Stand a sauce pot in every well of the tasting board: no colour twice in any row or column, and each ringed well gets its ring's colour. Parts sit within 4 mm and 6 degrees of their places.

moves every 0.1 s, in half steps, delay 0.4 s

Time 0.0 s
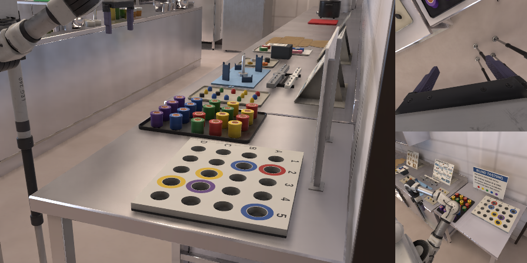C520 R432553646501600500451500413110e421519559

hold
B503499502
B512495505
B524489511
B536485516
B546481520
B553478523
B557477526
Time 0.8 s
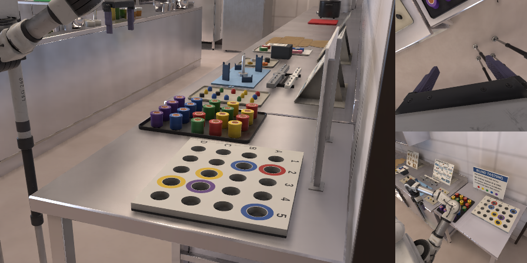C520 R434553644501600500452500412110e425519557

B558476526
B557476526
B554478524
B548481522
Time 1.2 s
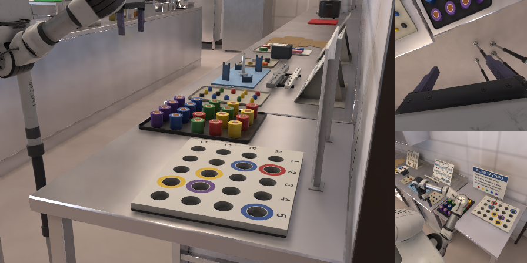C520 R447553635501600500458500409110e444519548

B539484518
B529488513
B517493507
hold
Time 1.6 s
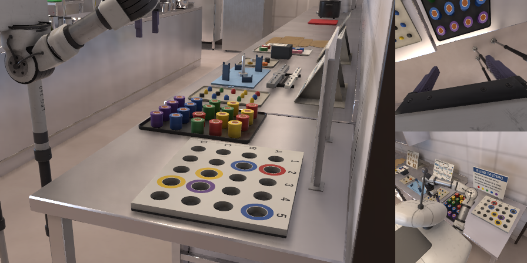C520 R461553626501600500465500406110e465519539

hold
hold
hold
hold
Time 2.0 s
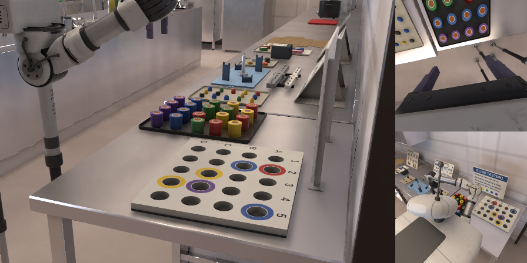C520 R467553623500600500467500405110e472519536

hold
hold
R508516483500500500460
R518532464500500500460
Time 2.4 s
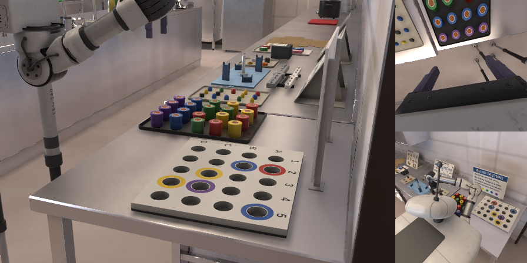C520 R466553623501600500467500405110e472519536

R525546450500498500460
R528554443
R531564435500500500460
R533568431500500502472
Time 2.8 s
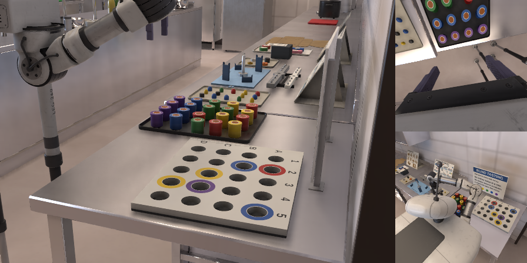C520 R468557620501600500467500405110e472521532

R533572431
R531574431500498500500
R531576433
R530578439
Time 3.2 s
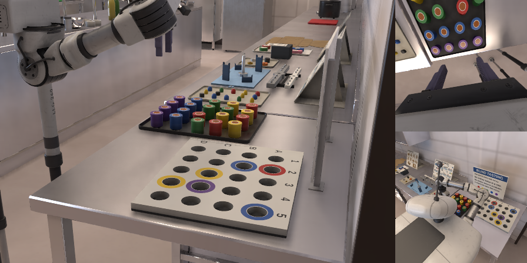C520 R475570606500600500468500405063e473531517

R526578446
R521574456
R513560473500498500500
R505544486
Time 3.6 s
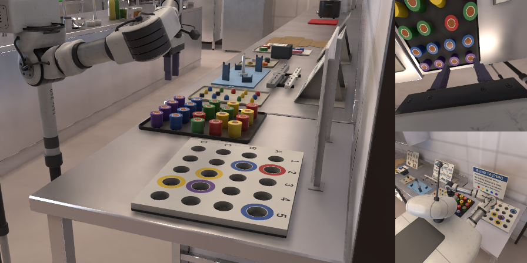C520 R482587592500600500469500405055e470542503

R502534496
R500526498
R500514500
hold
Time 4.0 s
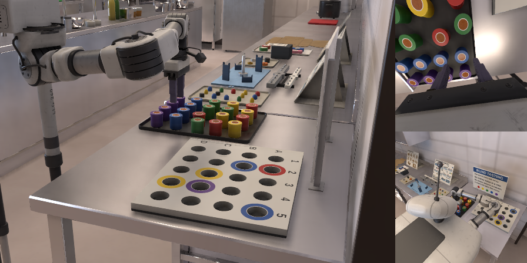C520 R485600585500600500470500405055e467550496

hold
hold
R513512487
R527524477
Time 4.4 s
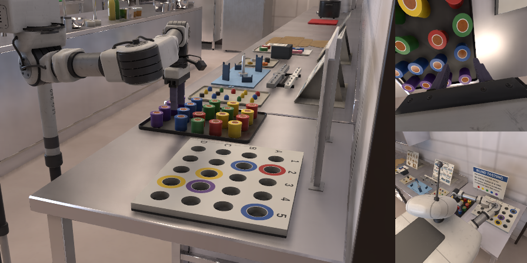C520 R485604585500600500470500405055e467552496

R527522477
R520514484
R509506493
hold
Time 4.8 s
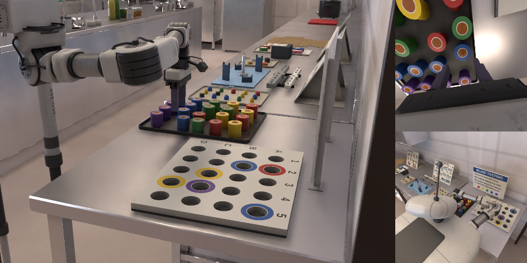C520 R488606582500600500470500405055e466554494

hold
R504508496
R509518495
R506532497
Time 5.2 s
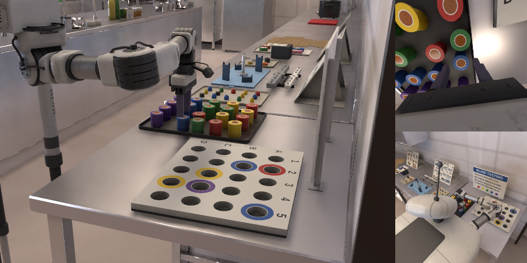C520 R490608580500600500470500405055e466555493

R502540498500500500461
R500532500
R500518500
R500508500
hold
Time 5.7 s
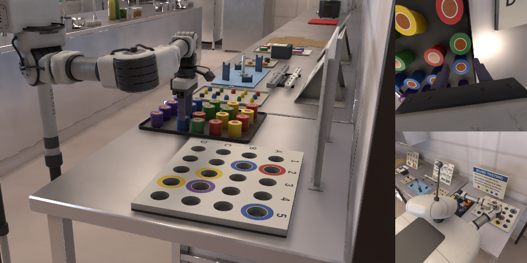C520 R492614579500600500470500405055e466558493

hold
R500504500500500500490
R500504500500500500490
R500492500500500500490
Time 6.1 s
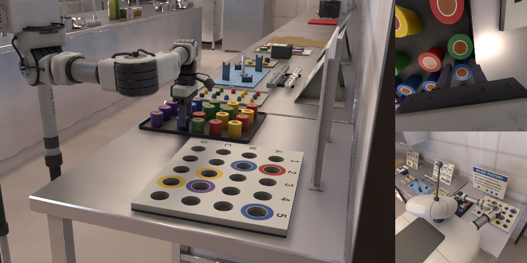C520 R492616579500600500470500405041e466559493

R500472500
R501446494500502500500
R503426486500504500500
R512430463500506500500
R523454428500508502500
R532478401500508502500
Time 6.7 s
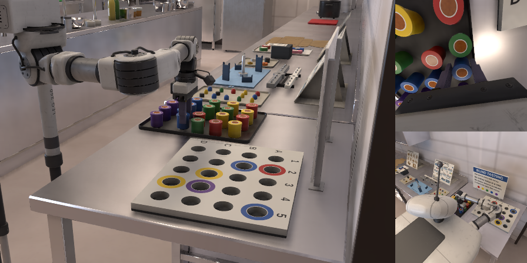C520 R492608579500600500469500405041e465556492

R533492393500506500500
R533498393498506500500
R533500393498506500500
R533502391498508500500
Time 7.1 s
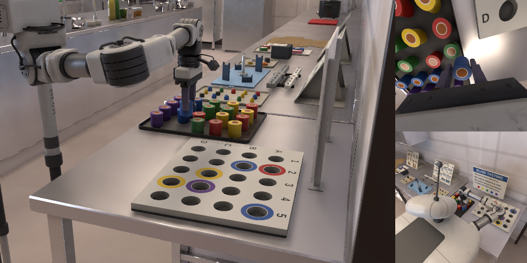C520 R496600565500600501464500407041e457552484

R533502391500508500500
R533500393500506498500
R533500393498506498500
R533500393498506500500
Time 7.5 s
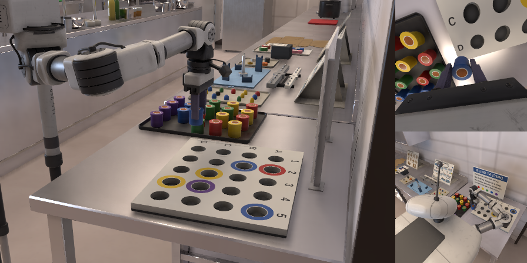C520 R504600538500600500459500409041e445553474

R535500393500506500500
R535500393500508500500
R533500391498508500500
R533500393498506500500e490508495
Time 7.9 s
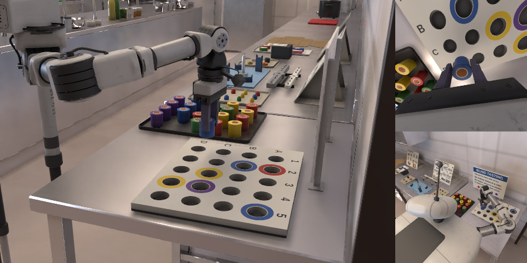C520 R510600518500600500456500410041e436555468

R533500393498506500500
R533500393498508500500
R535500393498508498500
R535500393498506498500
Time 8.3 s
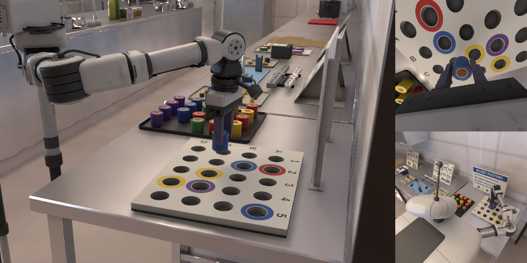C520 R519599491500600501451500413041e433556467

R535500393498506500500
R533502397498506500500
R532508403498506500500
R526516424498506500500
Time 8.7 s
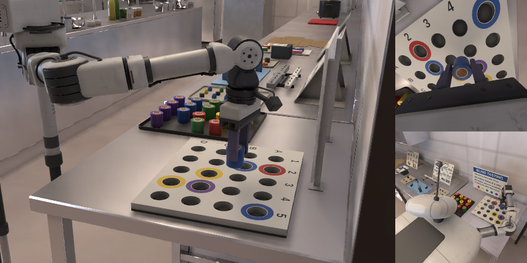C520 R525600471500600500446500416041e436556468

R517526455498508498500
R508530479
R505530492
R502522500
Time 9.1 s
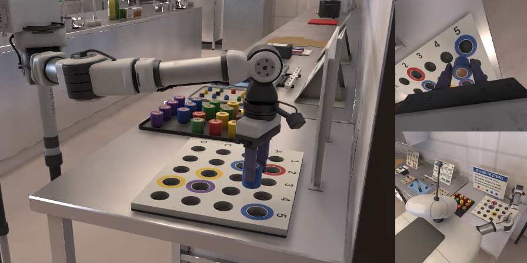C520 R531601450499600501443500418041e445555473

hold
hold
hold
hold
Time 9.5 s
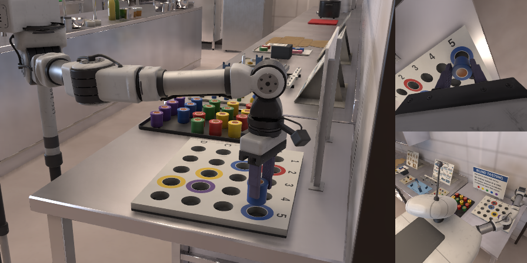C520 R532608447500600500441500419041e446558474

R504506496
R505514492
R503522494
R500528496
R500530500
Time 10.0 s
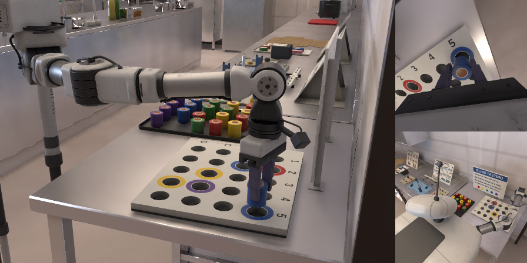C520 R533608447500600500441500420041e446559474

R500528500500500500515
R500516500
hold
hold
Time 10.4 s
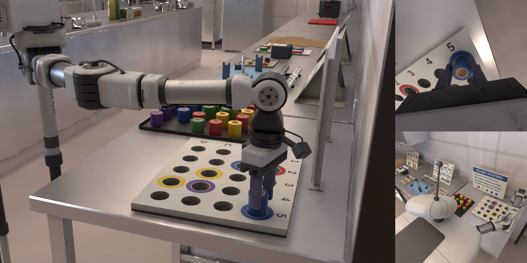C520 R533614446500600500441500420041e447561474

R500502500
hold
hold
hold
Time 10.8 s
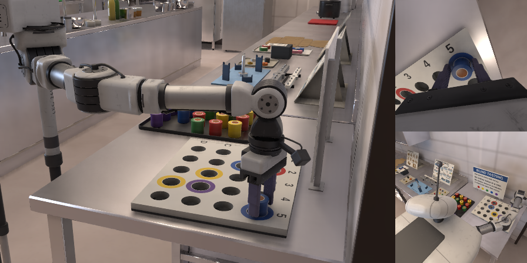C520 R533616446500600500441500420056e447562474

R500474500
R501450508
R500446538500498500500
R499462570500494500500
R499478592500492500500
R499492606500492500500
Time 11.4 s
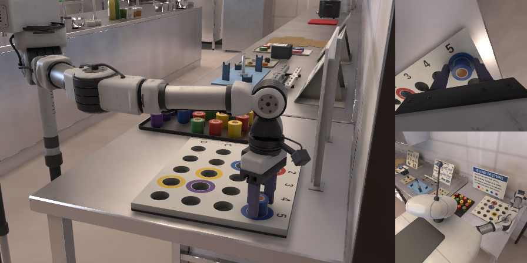C520 R533610447500600500441500420056e447560474

R499500612502492502500
R499500612502492502500
R499500612502492500500e510510505
R499500612502492500500
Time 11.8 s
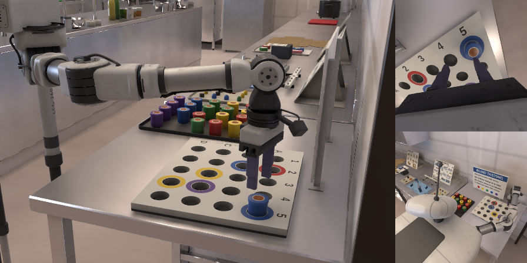C520 R533605462501600499444500417056e443557472

R499502612502492500500
R498500614500492500500
R499500612500492500500
R499500612500492500500
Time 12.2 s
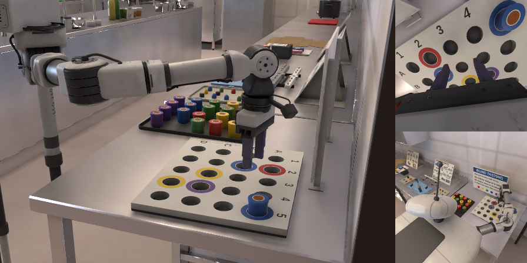C520 R532605487500600500449500414056e444559473

R499500610502492500500
R499500612502492500500
R499500612500492500500
R499500612500492500500
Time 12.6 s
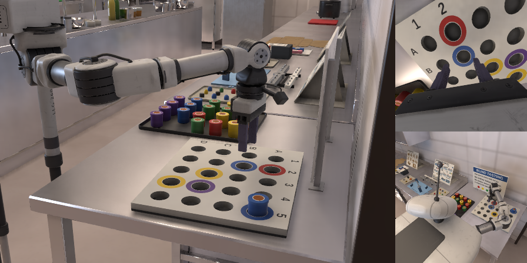C520 R532605511500600499454500411056e450558477

R499500612502492500500
R499500610502492500500
R500500602500492500500e545504555
R499500592500492500500
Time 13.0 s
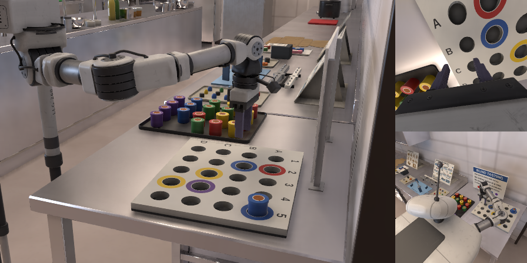C520 R532605536500600499460499408056e459557485

R499500572500492500500
R499502550500494500500
R499512526
R501520508502498500500
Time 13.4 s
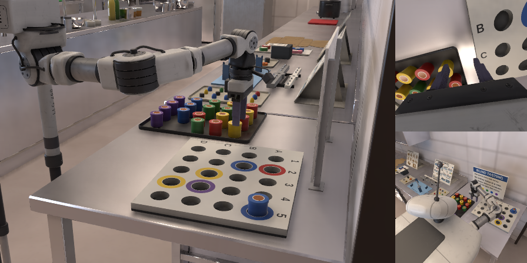C520 R531605559500600499465500406056e469557497

R500516500
hold
hold
hold
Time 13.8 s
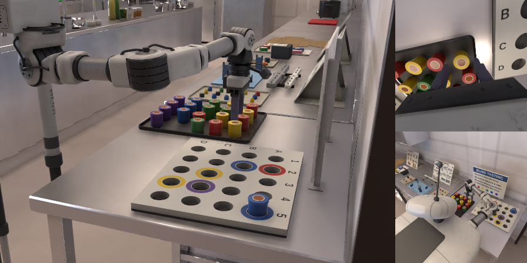C520 R531607568500600499469500405056e472558501

R500526498
R498550496500500500460
R498544498
R498522500
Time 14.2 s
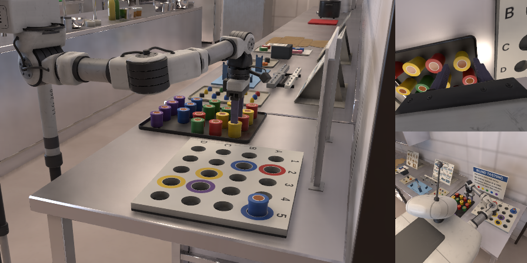C520 R531609568500600500469500405056e471559501

R500508500
hold
R500502500500500500490
R500502500500500500490
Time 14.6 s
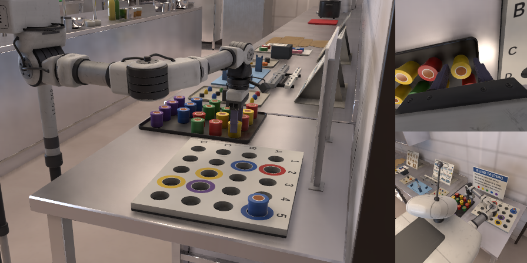C520 R531616568500600500469500405048e471563500

R500498500500500500490
R500482500
R500460498
R501436494500502500500
R498426484
R493440451500502500500
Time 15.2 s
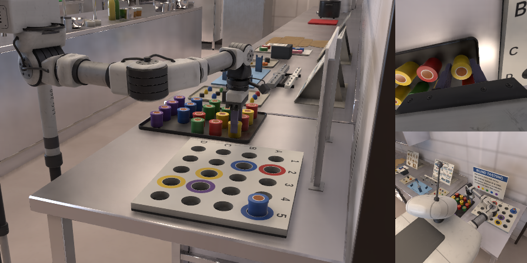C520 R531616568500600500469500405041e471562500

R488462418500504500500
R486482400
R487494396500504502500
R487500396e448510442
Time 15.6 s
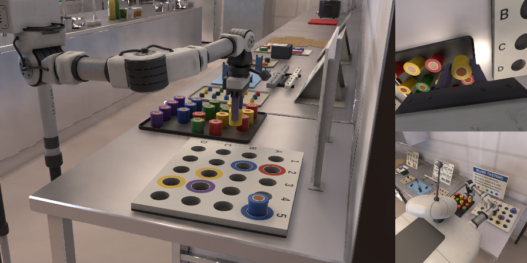C520 R531603565500600500469500405041e469555497

R485500396498502500500e447512446
R485500394498504500500
R485500396
R485500396500504500500
